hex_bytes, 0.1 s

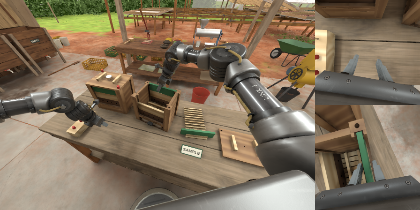R 16 447 611, -31 94 16, 46 0 89, 30. L -350 552 389, 5 94 34, 89 11 -44, 52. Base. Head -11 45. Camera 1480, 0 71 70, 100 0 0

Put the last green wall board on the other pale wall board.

800800800800800800BB080080080080080080087B800800800800800
